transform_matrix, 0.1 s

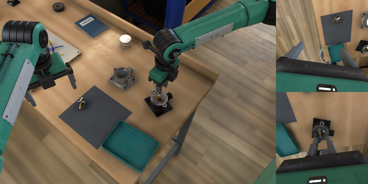R 545 -101 111, 0 1 -100, 17 -99 -1, 26. L 668 228 250, -1 0 -100, -19 -98 0, 110. Camera 212 307 823, 43 -38 -82, -66 -75 0
right matrix: 0.986 0.166 0.000 0.545 0.166 -0.986 0.008 -0.101 0.001 -0.008 -1.000 0.111; gripper: 0.026
left matrix: 0.981 -0.195 -0.009 0.668 -0.195 -0.981 -0.002 0.228 -0.008 0.004 -1.000 0.250; gripper: 0.110

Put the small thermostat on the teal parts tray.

right matrix: 0.986 0.165 -0.002 0.544 0.165 -0.986 0.006 -0.128 -0.001 -0.007 -1.000 0.147
left matrix: 0.932 -0.362 0.002 0.688 -0.362 -0.932 -0.001 0.203 0.003 0.000 -1.000 0.209; gripper: 0.099
